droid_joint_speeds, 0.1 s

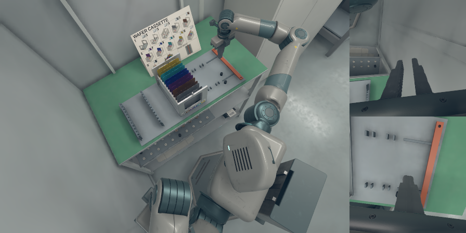R joints 106 91 -94 111 -86 101 45, 418 -584 1013, 0 0 -100, -42 -91 0, 0. L joints 12 141 52 136 -36 95 -124, 248 285 1304, 24 37 -90, 6 92 39, 20. Torso joints 685. Base. Camera 147 148 1948, 29 -25 -92, -83 -54 -12

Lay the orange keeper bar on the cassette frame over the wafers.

[-0.07, 0.10, -0.04, -0.02, -0.06, -0.09, -0.12, 0.72, 0.00, 0.01, 0.01, 0.00, 0.01, 0.00, 0.00, 0.84, 0.000, 0.000, 0.000, 0.00]
